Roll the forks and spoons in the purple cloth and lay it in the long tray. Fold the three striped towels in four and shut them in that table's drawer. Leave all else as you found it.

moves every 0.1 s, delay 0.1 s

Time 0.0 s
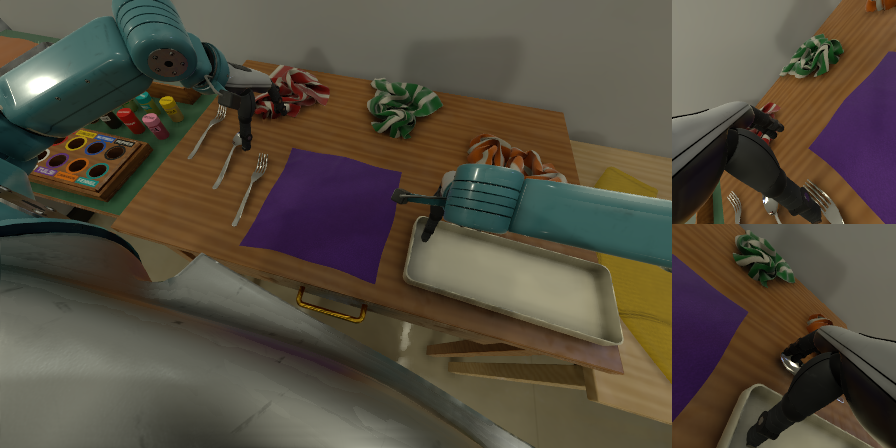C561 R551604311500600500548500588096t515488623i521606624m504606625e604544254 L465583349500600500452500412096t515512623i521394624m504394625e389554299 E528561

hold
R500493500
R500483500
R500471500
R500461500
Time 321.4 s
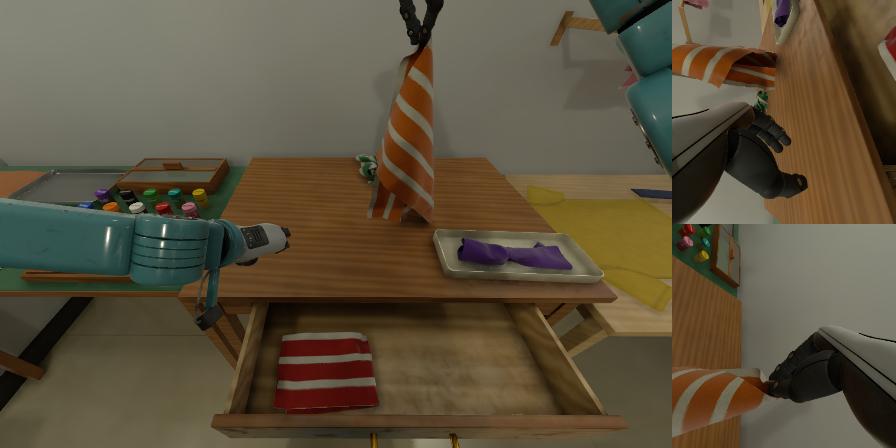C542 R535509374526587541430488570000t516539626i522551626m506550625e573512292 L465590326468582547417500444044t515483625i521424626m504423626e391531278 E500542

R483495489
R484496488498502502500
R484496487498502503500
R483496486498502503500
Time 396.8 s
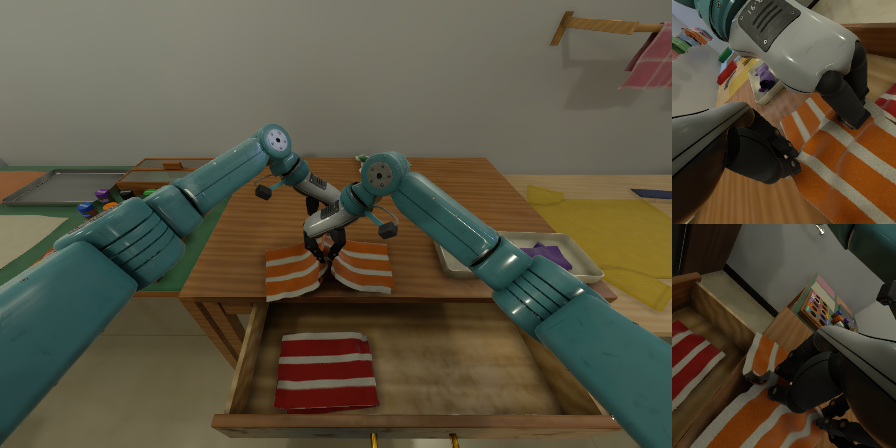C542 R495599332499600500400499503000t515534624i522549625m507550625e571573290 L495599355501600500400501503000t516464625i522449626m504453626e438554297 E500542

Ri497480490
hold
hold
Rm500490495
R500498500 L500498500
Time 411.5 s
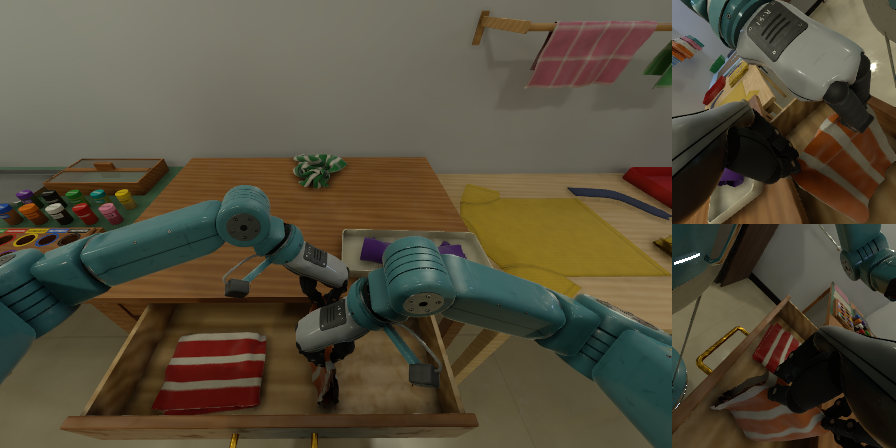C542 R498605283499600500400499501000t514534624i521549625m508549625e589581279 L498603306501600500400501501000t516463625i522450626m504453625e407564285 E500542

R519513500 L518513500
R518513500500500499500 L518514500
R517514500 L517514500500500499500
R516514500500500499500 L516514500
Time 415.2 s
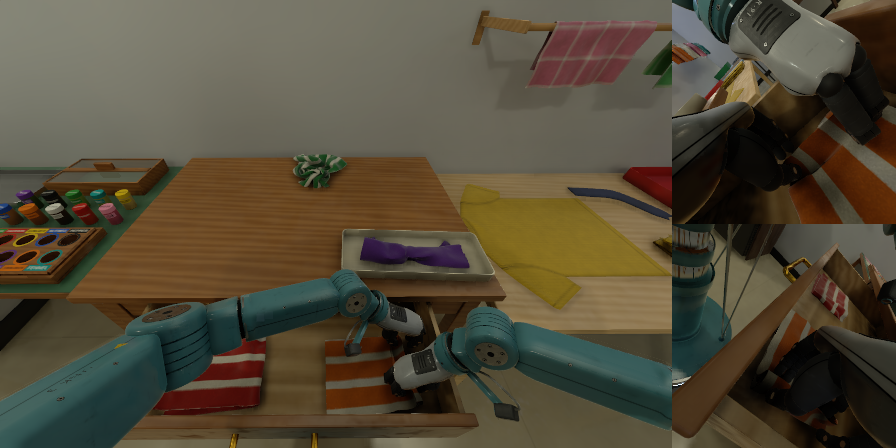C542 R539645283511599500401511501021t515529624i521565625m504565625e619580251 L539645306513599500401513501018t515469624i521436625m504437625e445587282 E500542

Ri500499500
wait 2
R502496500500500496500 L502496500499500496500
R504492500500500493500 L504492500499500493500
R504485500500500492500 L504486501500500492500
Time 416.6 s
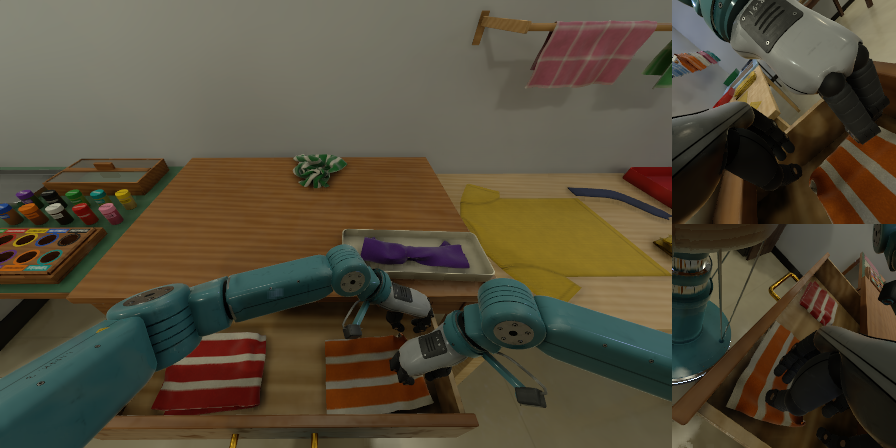C542 R539626283514599500401514501020t515529624i521564625m504564625e621574255 L539626307516599500401516500017t515469624i521437625m504438625e440581286 E500542

R494475502500500507500 L494476502500500507500
R494476502499500507500 L494476502500500507500
R494477502499500506500 L495476501500500506500e503479510
R495482501500500505500 L496481501500500505500
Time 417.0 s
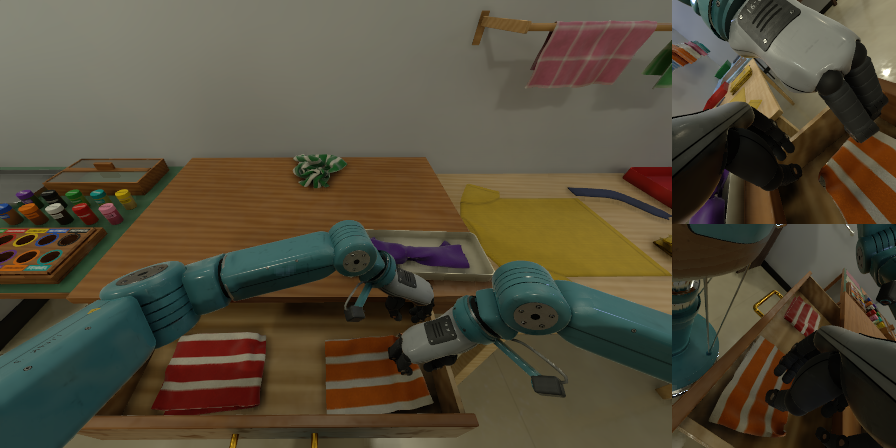C542 R537616284504600500400504501020t515529624i521564625m504564625e622570255 L536616307506600500400506500017t515469624i521437625m504438625e441574290 E500542

R497488501 L497488501500501504500
R499495501500500502500 L499494501
R499498501
hold
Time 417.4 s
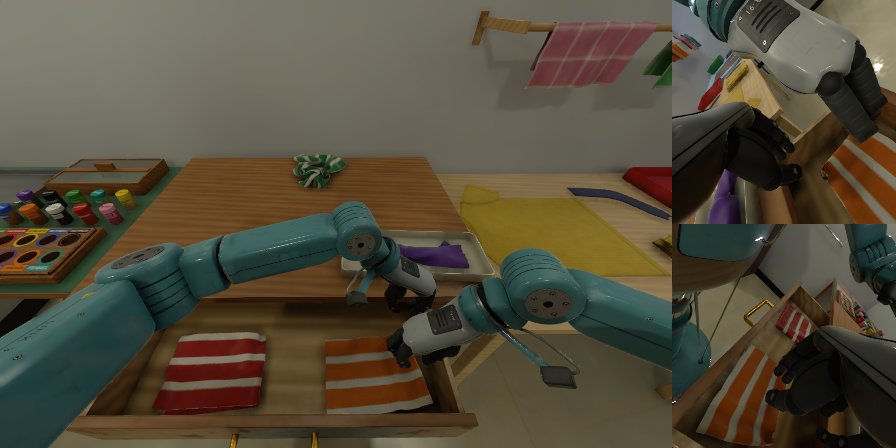C542 R535610285499600500400499501020t515529624i521564625m504564625e623569255 L535610308501600501400501501017t515469624i521437625m504438625e441568293 E500542

hold
B500501500
B500507500
B500519500
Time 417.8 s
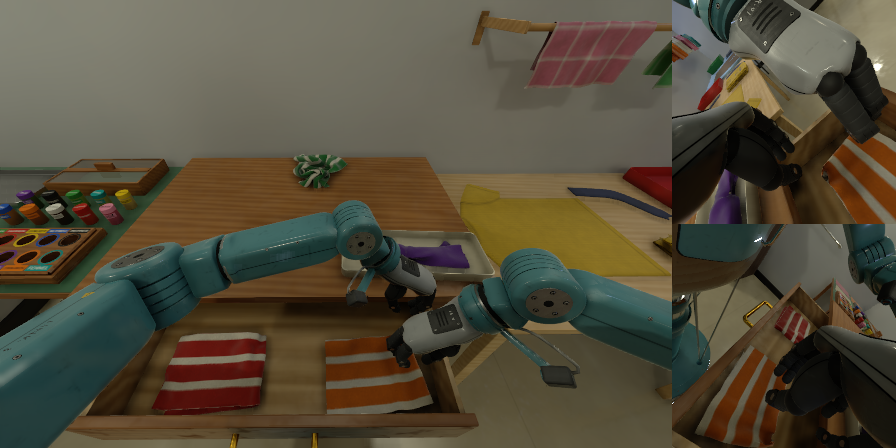C542 R535610285499600500400499501020t515529624i521564625m504564625e623569255 L535610308501600501400501501017t515469624i521437625m504438625e442568293 E500542

B500532500
L497500500 B500544500
B500553501
B500559501
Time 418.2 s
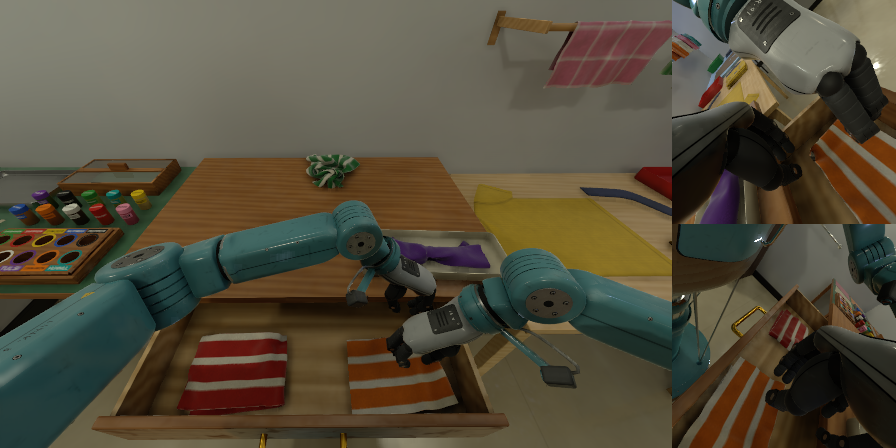C542 R535610285499600500400499501020t515529624i521564625m504564625e626569255 L535610308501600501400501501017t515469624i521437625m504438625e444568293 E500542

B501561500
B501561500
B500559500
B500554501
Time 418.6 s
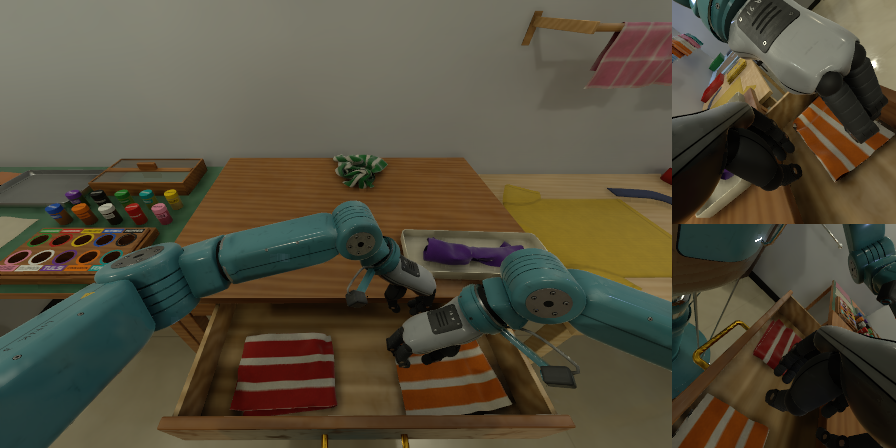C542 R535610285499600500400499501020t515529624i521564625m504564625e626569255 L535610308501600500400501501017t515469624i521437625m504438625e445568293 E500542

B500545501
L501500500 B500534500
R502501500 B500522500
B500510500
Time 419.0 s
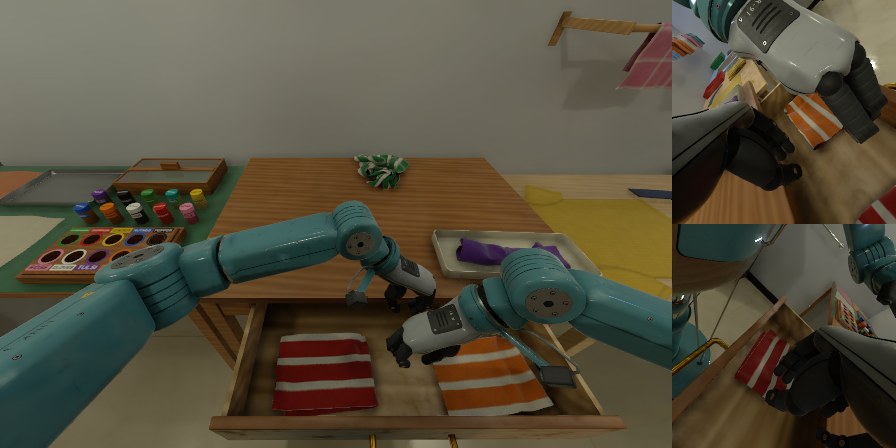C542 R535610285499600500400499501020t515529624i521564625m504564625e625569255 L535610308501600500400501501017t515469624i521437625m504438625e443568293 E500542

hold
hold
hold
hold
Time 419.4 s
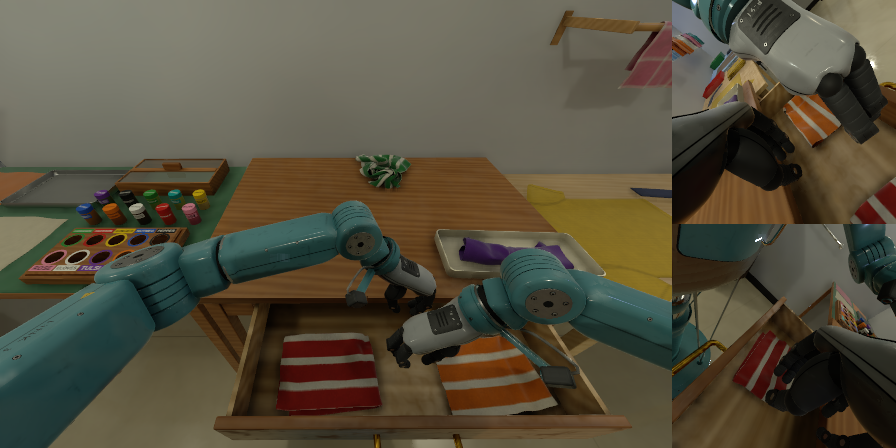C542 R535610285499600500400499501020t515529624i521564625m504564625e623569255 L535610308501600500400501501017t515469624i521437625m504438625e441568293 E500542

hold
hold
R503499501499502500500t500498500i500503500m500503500 L490499499t500503500i500497500m500497500
R506497502498504500500t500497500 L478498498t500509500i500492500m500491500
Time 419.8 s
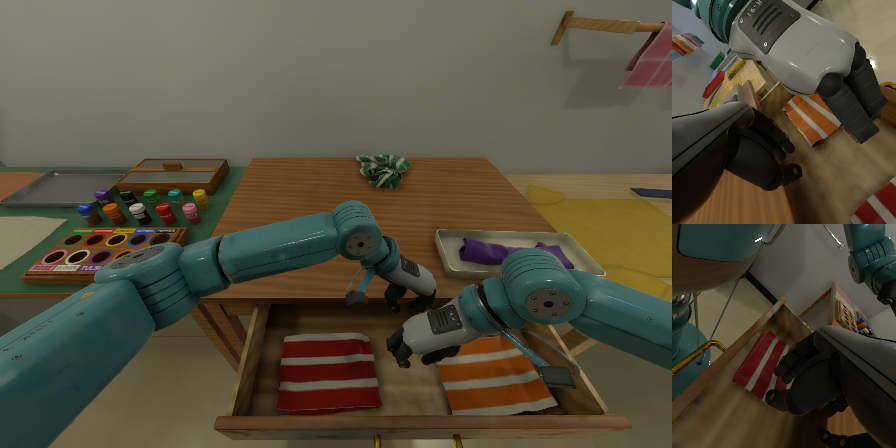C542 R535610285499600500400499501020t515529624i521564625m504564625e623569255 L535610308501600501400501501017t515469624i521437625m504438625e441568293 E500542

R509495505497507500500 L466497497t500510500i500490500m500490500
R512493508497509500500 L458497496
R514493510497509500500 L455498494499500501500t500504500
R513493511496510500500 L456498493
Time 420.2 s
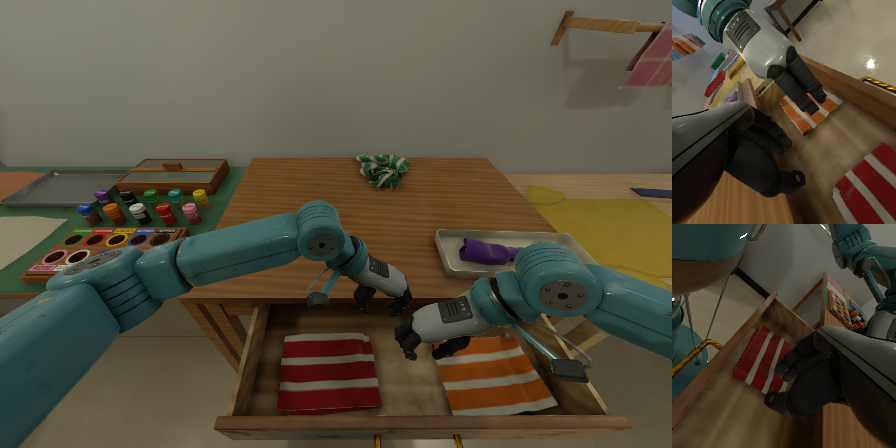C542 R539608287499600496401499512026t515526624i521567625m504567625e625567253 L519609306501600501400501501036t515478624i521428625m504428625e429569291 E500542

R514492514496513500500 L457499492
R515492518495516501500 L458500490
R515492521495517502500 L459501488e462495484
R515492525495517503500 L460502487
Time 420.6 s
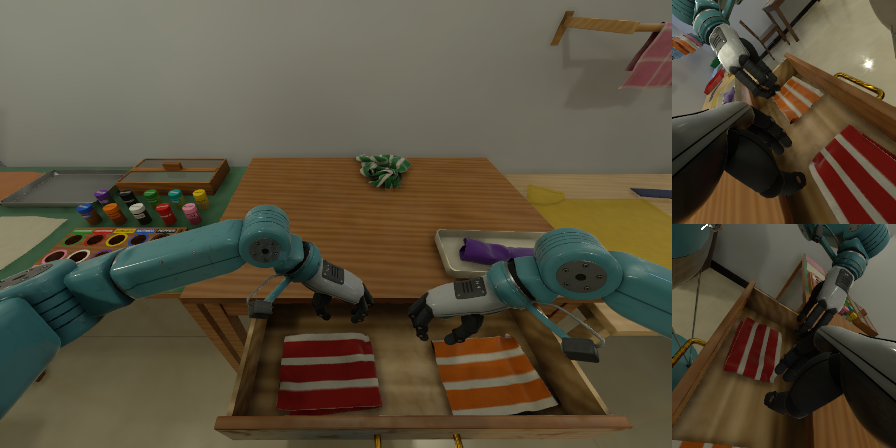C542 R545605293496599490405499531026t515526624i521567625m504567625e628563251 L501608302501600500400501501038t515480624i521427625m504427625e411569286 E500542

R515492528495517503500 L460502487
R514491530495518503500 L462502486
R513492530495518502500 L465503485
R513493530496518502500 L468503485
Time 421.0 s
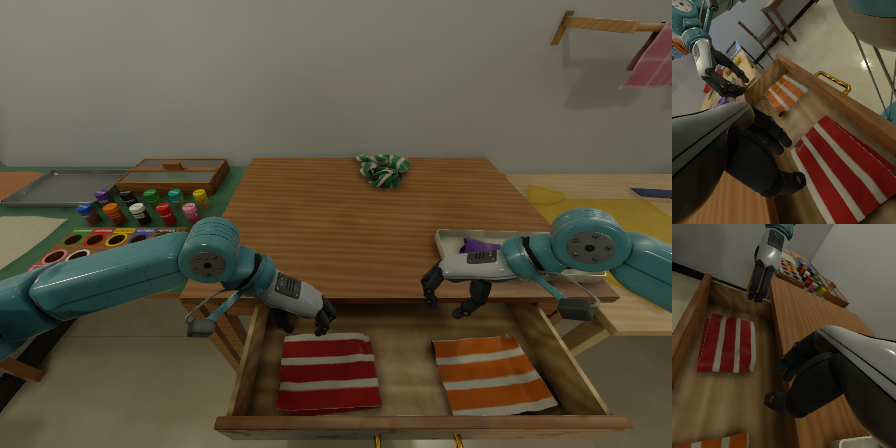C542 R551601305488598484416499555026t515526624i521567625m504567625e628561250 L485609296501600500400501501038t515480624i521427625m504427625e395567276 E500542

R512495530496518503500 L473503486
R511496529496518504500 L476504487
R510497528497517505500 L479504487
R509497527498517505500 L481504487
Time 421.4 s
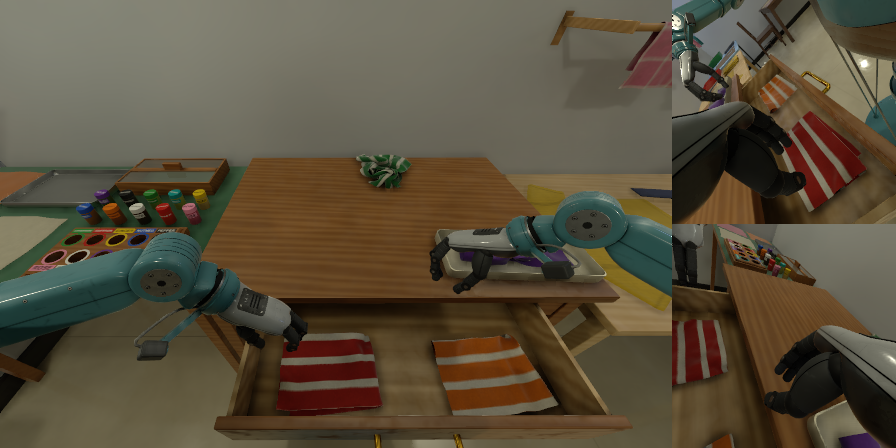C542 R556599317479596482433499574026t515526624i521567625m504567625e627561253 L473610291501600500400501501038t515480624i521427625m504427625e385565266 E500542

R509497526498517506500 L482505487
R509498526498517506500 L482506487
R508499526497517506500 L483507488
R507498526498518506500 L485508488
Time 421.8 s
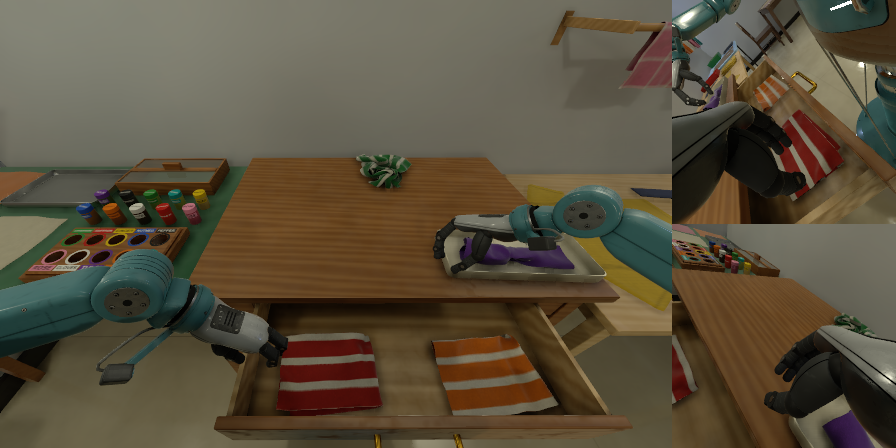C542 R559597329466593485454497589026t515526624i521567625m504567625e626562254 L466612285501600500400501501038t515480624i521427625m504427625e378562258 E500542

R507498526498518506500e497500505 L487508489
R507499526498517506500 L488508489
R506499526498517506500 L489508490
R506500526498518506500 L491508492
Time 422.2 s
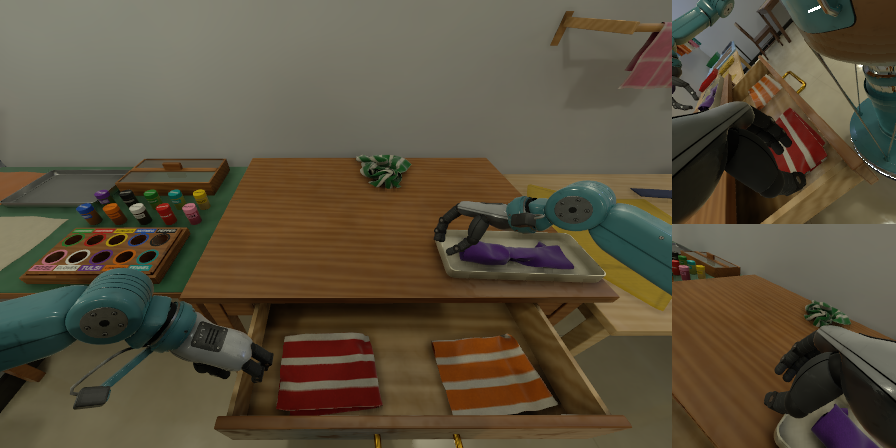C542 R562597340455589492478498598026t515526624i521567625m504567625e624563257 L460616280501600500400501501038t515480624i521427625m504427625e374560251 E500542

R505500526498518506500 L493508494
R505500526499517506500 L495508495
R505501526500517507500 L497508496
R505502525502517507500 L497508496
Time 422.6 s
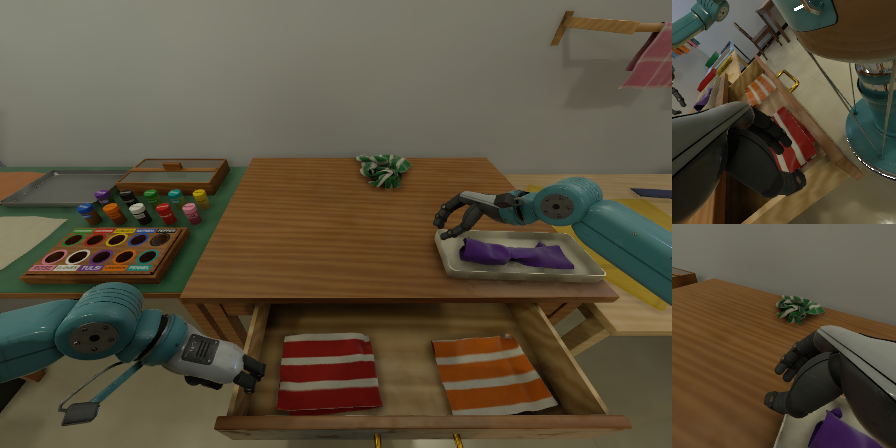C542 R564597352446584502503500600026t515526624i521567625m504567625e621566261 L458619278501600500400501501038t515480624i521427625m504427625e372559247 E500542

R504503525503517507500 L498508497
R503504525503517507500 L498508497
R503505525502517508500 L499508498
R503505526502517508500 L499509498
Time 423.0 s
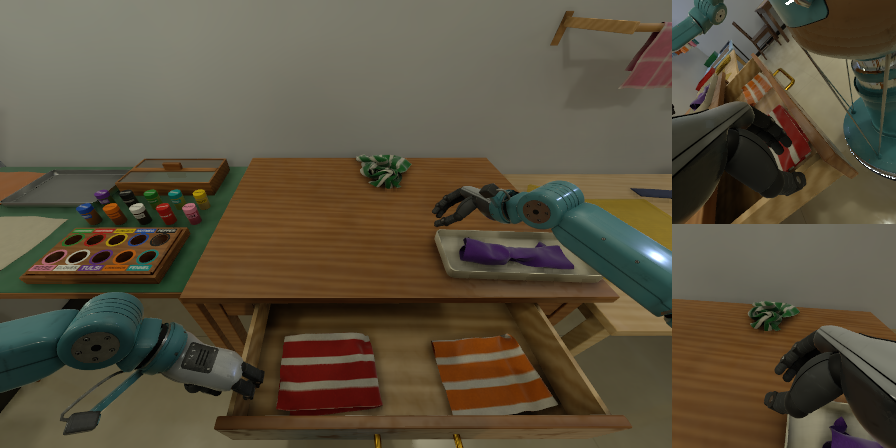C542 R565598363439577519528498596026t515526624i521567625m504567626e617569263 L457623276500600500400500501038t515480624i521427625m504427625e372559246 E500542

R503506527502517507500 L499510498
R503507528503517507500 L499512499
R503507529504518507500e480512513 L500516500
R502507529504517506500 L500518500
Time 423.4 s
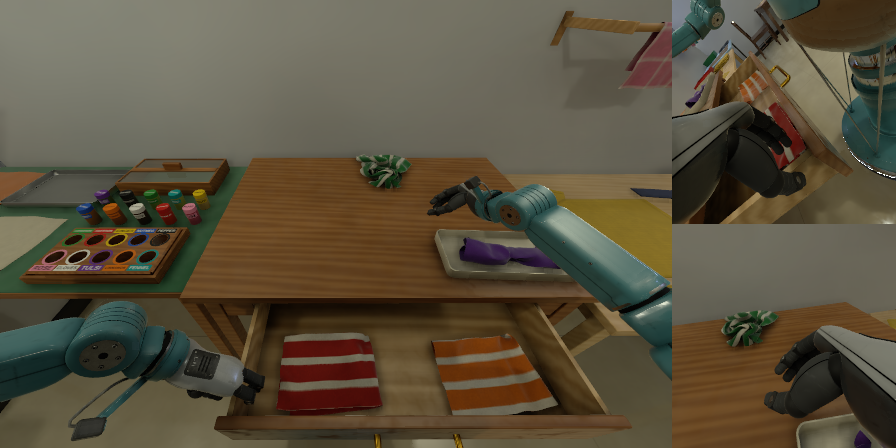C542 R566600375438569537551500586026t515526624i521567625m504567626e611575268 L456627276500600500400500501038t515480624i521427625m504427625e372561245 E500542

R501505524503513504500 L500515500
R501504517502509502500 L500511500
R501502509501505501500 L500506500
hold
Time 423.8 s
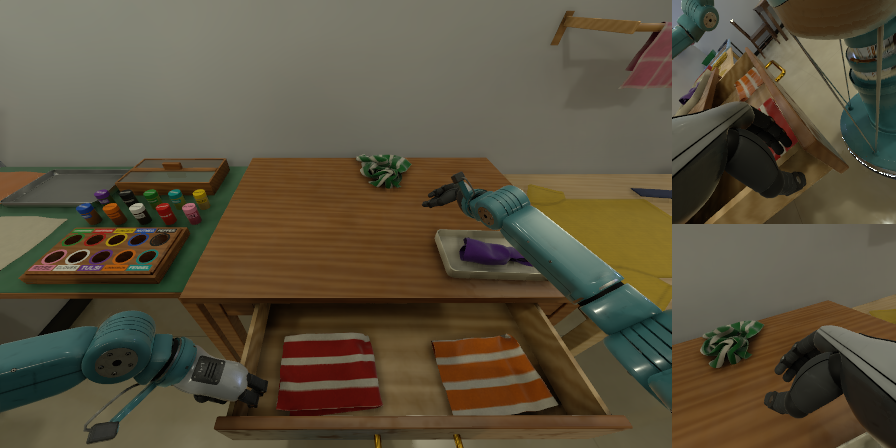C542 R567602385441564549564500576026t515526624i521567625m504567626e603578273 L456633276500600500400501501038t515480624i521427625m504427625e373563246 E500542

hold
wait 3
L501500500
hold
hold
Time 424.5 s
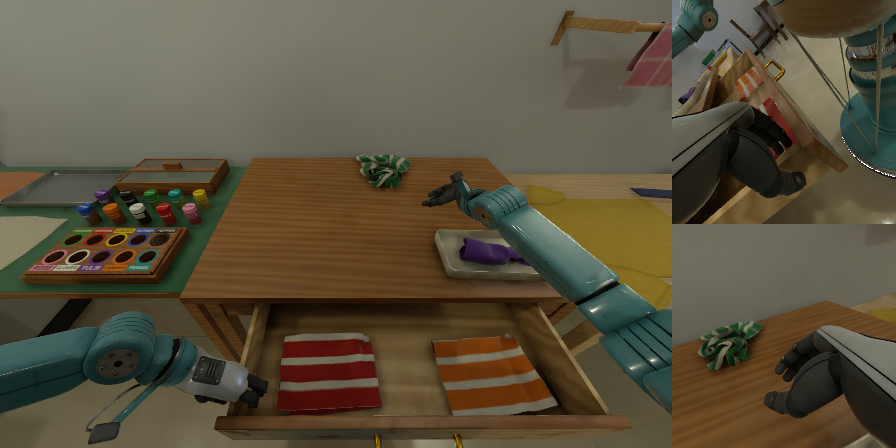C542 R567602385442564550565500576026t515526624i521567625m504567626e602579273 L457633276500600500400500501038t515480624i521427625m504427625e373564246 E500542

hold
L499500500t500494500i500504500m500505500
L498500500
L497500500i500504500m500505500
L497500500t500496500i500504500m500505500
L497500500t500497500i500504500m500505500
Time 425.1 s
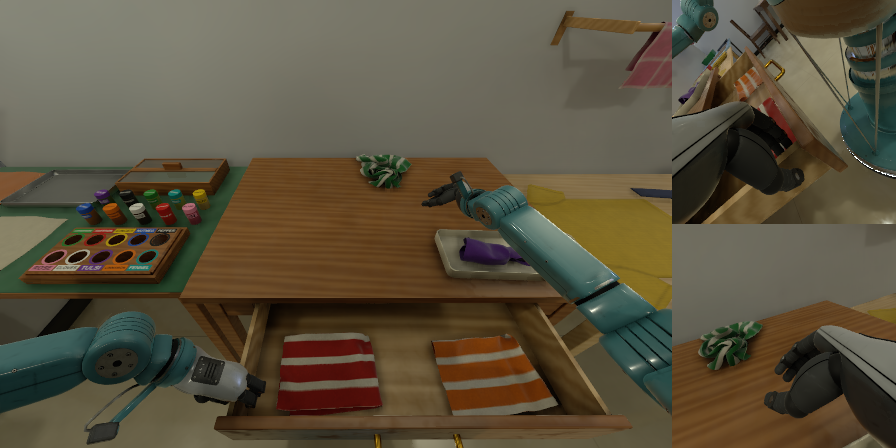C542 R567602385442564550565500576026t515526624i521567625m504567626e602579273 L456633276500600500400500501028t515474624i521431625m504432625e373563245 E500542

Lt500497500i500504500m500505500
Lt500496500i500504500m500505500
Lt500496500i500504500m500505500
Lt500496500i500504500m500505500
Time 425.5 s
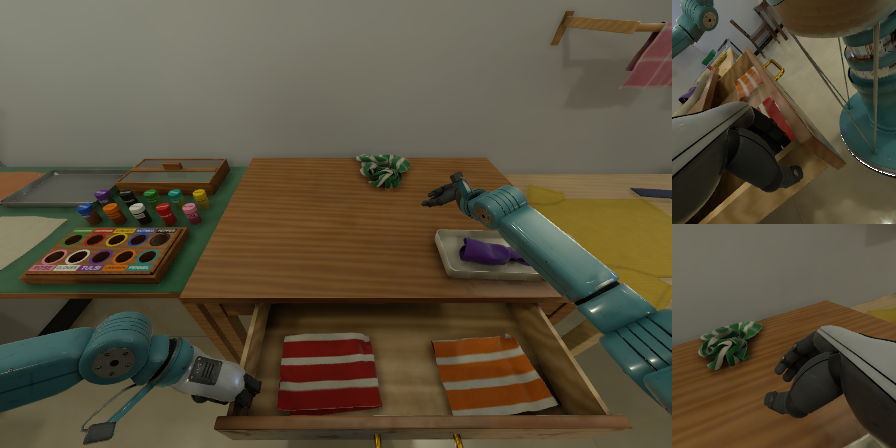C542 R567602385442564550565500576026t515526624i521567625m504567626e602579273 L455633276500600500400500501019t515471624i521436625m504438625e373563245 E500542

Lt500496500i500504500m500503500
Lt500496500i500505500m500500499
Lt500496500i500505500
L499500500t500496500i500500499
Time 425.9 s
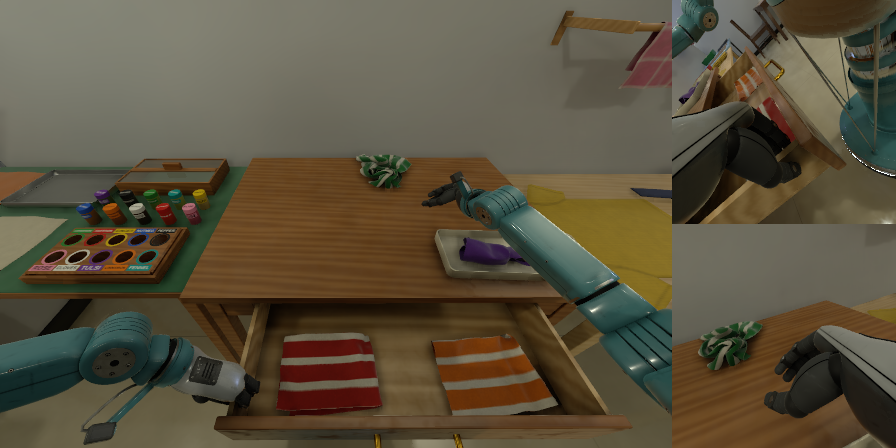C542 R567602385442564550565500576026t515526624i521567625m504567626e602579273 L455633276500600500400501501010t515466624i521440625m504441626e373563245 E500542

Lt500496500i500499500
Lt500497499i500504499m500501500
Lt501490496i499512497m500504498
Lt502482492i499517494m500507497 B501499500
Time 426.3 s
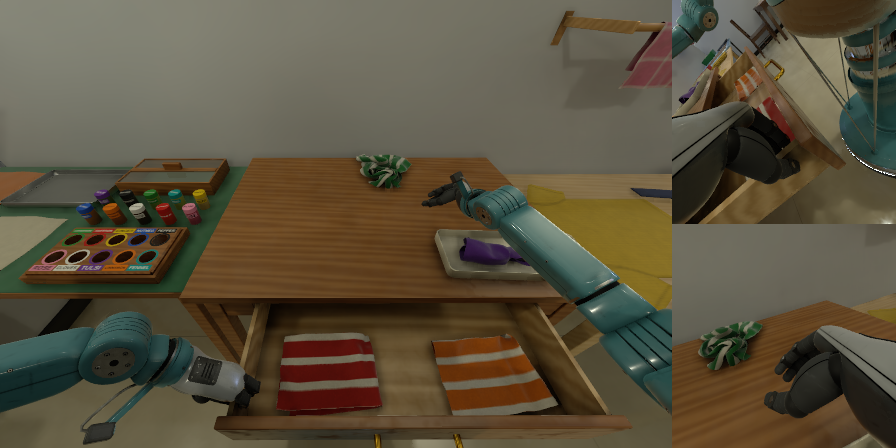C542 R567602385442564550565500576026t515526624i521567625m504567626e602579273 L455633276500600500400500501008t516462624i521440626m504440625e373563245 E500542

Lt502480491i499518493m500508497 B509499500
B524500500
B539500500
B549500500
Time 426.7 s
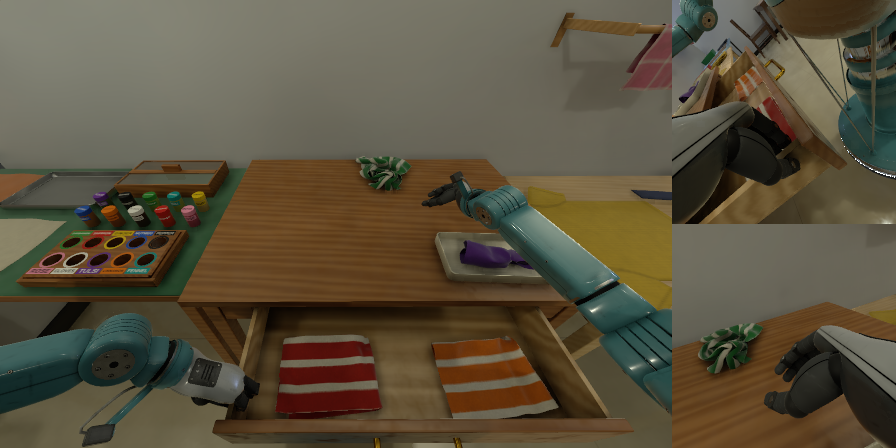C542 R567601386442564550565500576026t515526624i521567625m504567626e602579274 L455634276500600499400500501005t517462624i523442626m504442625e372563246 E500542

B552499500
B546499500
B534500500
B518500500
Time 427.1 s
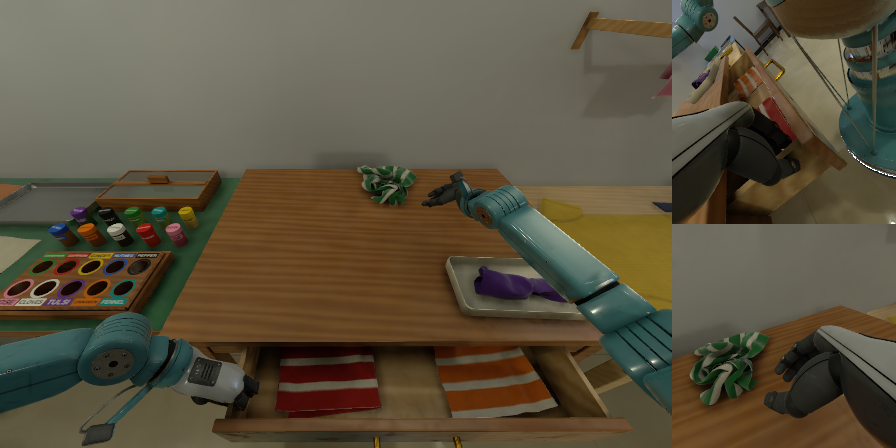C542 R567602385442564550565500576026t515526624i521567625m504567626e602579273 L455633275500600499400500501005t517462624i523443625m504443624e372563244 E500542

hold
hold
hold
hold
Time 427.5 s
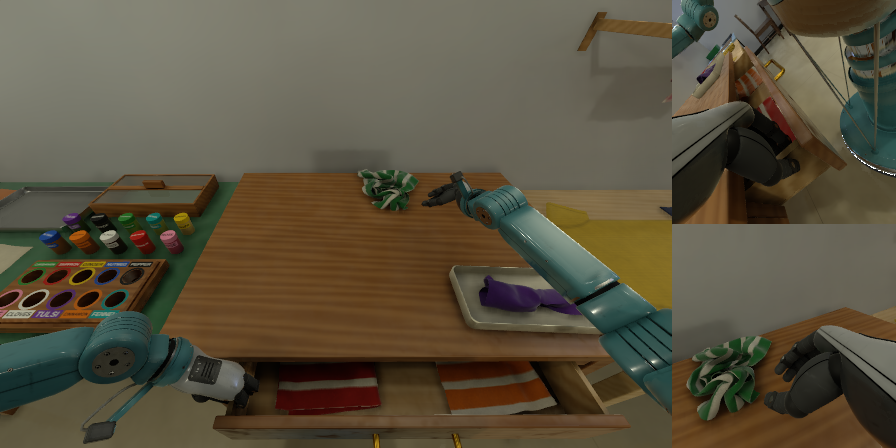C542 R567601385442564550565500576026t515526624i521567625m504567626e602579273 L455633276500600500400500501005t516462624i522443625m504442624e372563245 E500542

hold
hold
R499501500500503501500 L500500500500500500500
R497502501500506502500
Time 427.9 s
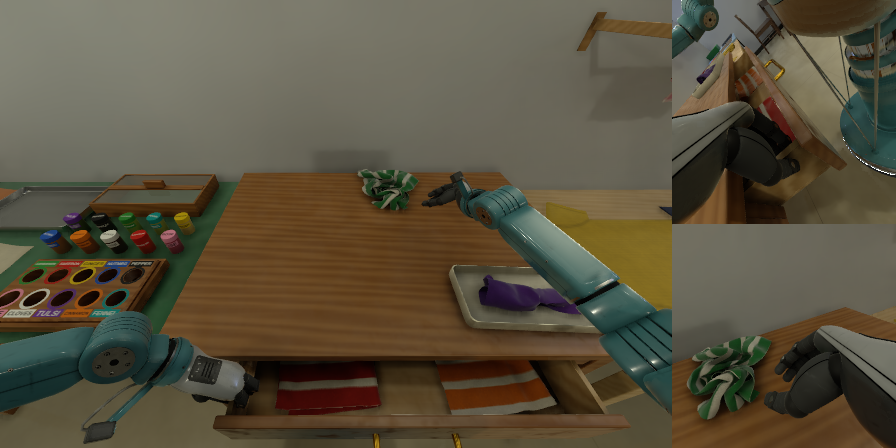C542 R567602385442564550565500576026t515526624i521567625m504567626e602579273 L455633276500600500400500501005t516462624i522443625m504442624e373563245 E500542

R495504502500509503500
R494506503500512505500
R492507504500513505500
R491508505500513505500
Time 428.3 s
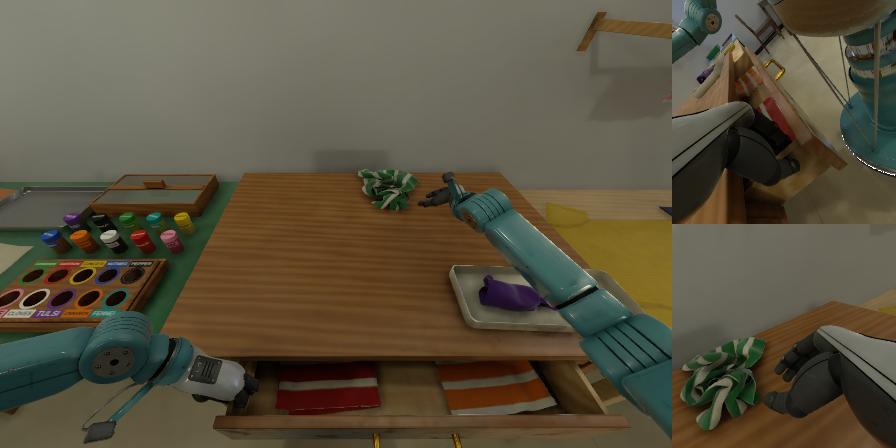C542 R565603386446561558575505566026t515526624i521567625m504567626e597582273 L455633276501600500400501500005t516462624i522443625m504442624e373563245 E500542

R491508507500513505500
R491508508500514504500
R491509508500514504500
R491509508500513505500
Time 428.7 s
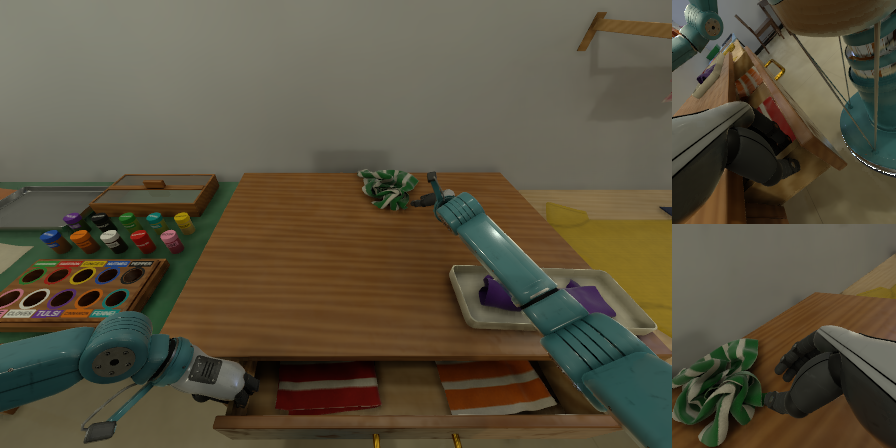C542 R562607390454558568586510550026t515526624i521567625m504567625e587586276 L455633276500600500400500500005t516462624i522443625m504442624e373563245 E500542

R491509509500511504500
R491509510500509503500
R490510512
R491510513500502501500
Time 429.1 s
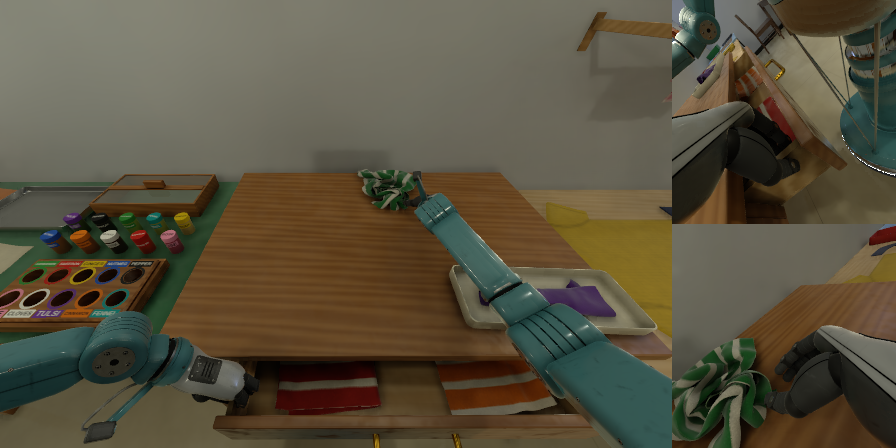C542 R558611394461555574592516537026t515526624i521567625m504567626e577587280 L455633276500600500400500500005t516462624i522443625m504442624e373563245 E500542

R493508511
R495506507
hold
R499501501
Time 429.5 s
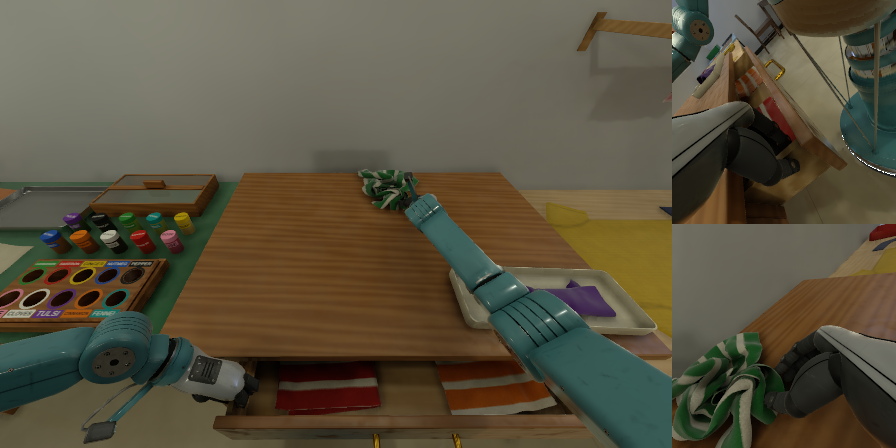C542 R555614398461555574592516536026t515526624i521567625m504567626e571584283 L455633276501600500400501500005t516462624i522443625m504442624e373563245 E500542

hold
hold
hold
Rt500502500m500498500
R499500500t500506500i500496500m500495500 Lt500479491
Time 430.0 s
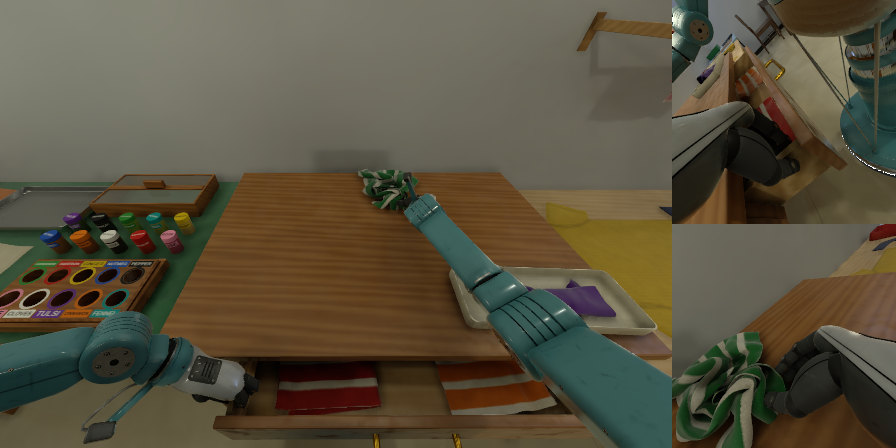C542 R555614398461555574592516536026t515526624i521567625m504567625e570583283 L455633276501600500400501500005t516462624i522443625m504442624e373563245 E500542

R498499499m500495500
R497499499t500505500i500496500m500494500
R498500499t500504500i500496500m500494500
R498500499t500504500i500496500m500494500
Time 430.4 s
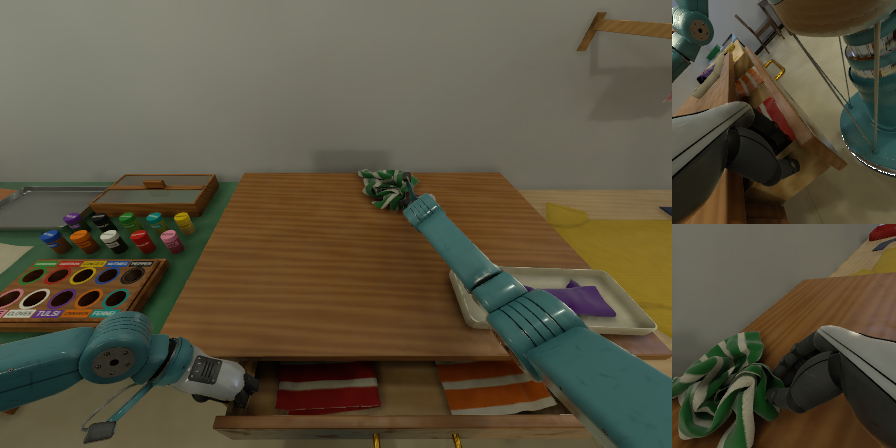C542 R555613398462555574592516536014t515532624i521563625m504561626e570584283 L455633276501600500400501500005t516462624i522443625m504442624e373563245 E500542

R498500499t500504500i500496500m500494500
Rt500504500i500496500m500494500
R499500500t500504500i500496500m500494499
Rt500505500i500495500m500494499
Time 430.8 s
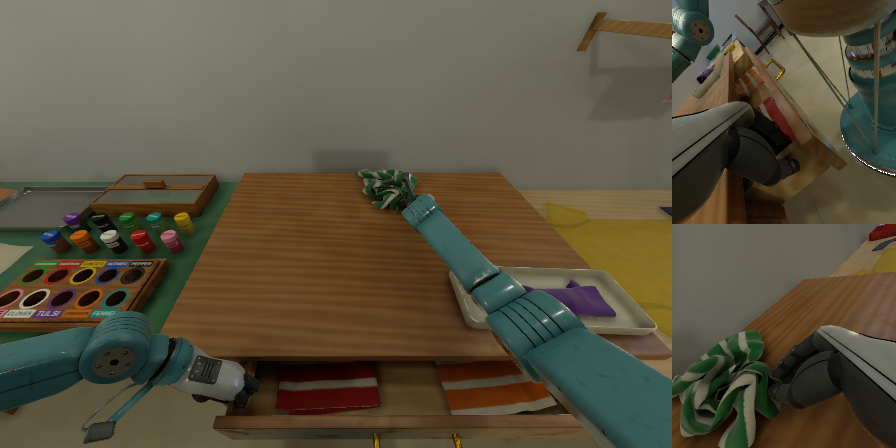C542 R554613398462555574592516536004t515537624i521558625m504553626e570584283 L455633276501600500400501500005t516462624i522443625m504442624e373563245 E500542

Rt500505500i500495500m500495500
Rt500505500i500495500m500496500
Rt500507500i500494500
Rt500508499i500494499
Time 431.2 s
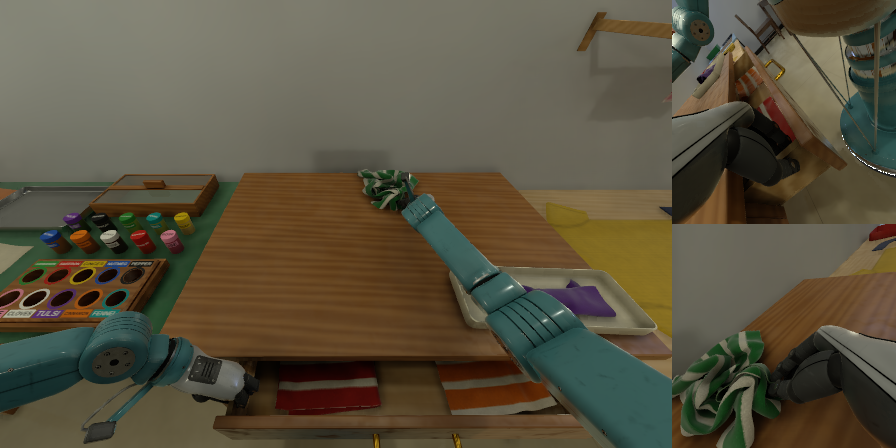C542 R554613398462555574592516536000t515539626i521554626m504549626e570584283 L455633276501600500400501500005t516462624i522443625m504442624e373563245 E500542

Rt500505498i500495499
Rt501517494i499488496m501493497
Rt503529488i498482492m501490494
Rt504537484i497478489m501488493
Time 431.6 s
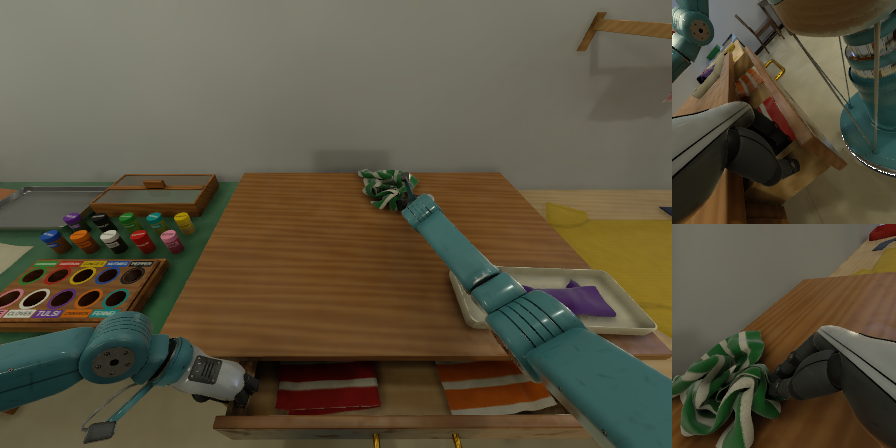C542 R554613398462555574592516536000t515540626i522550626m504549626e570584283 L455633276501600500400501500005t516462624i522443625m504442624e373563245 E500542

Rm501488493
hold
hold
hold
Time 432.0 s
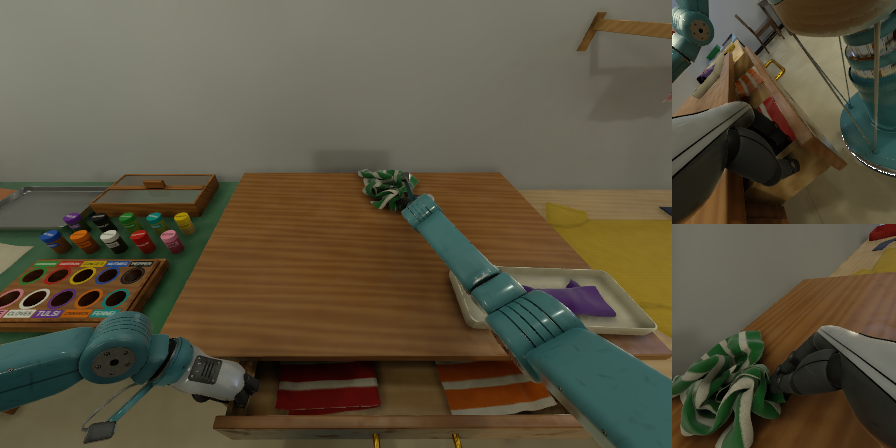C542 R554613398462555574592516536000t515544625i521550626m503547626e570584283 L455633276501600500400501500005t516462624i522443625m504442624e373563245 E500542

R500493499500498497500
R501486497499496494500e511497500
R502478496499493492500
R501472495499490490500
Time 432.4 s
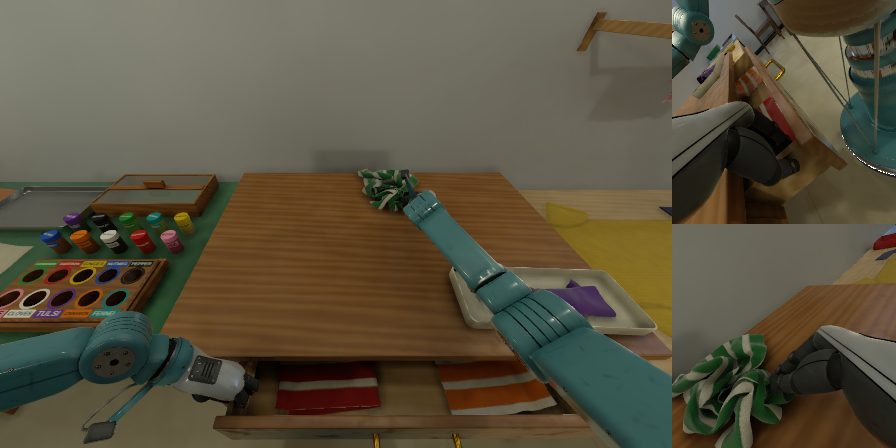C542 R554610397462558572591511539000t514544625i521551626m503547626e572584283 L455633276501600500400501500005t516462624i522443625m504442624e373563245 E500542

R501470495498489489500
R501471494498489489500
R501472494498490489500 Lt500479492i497517493m501506497
R501473493498490488500
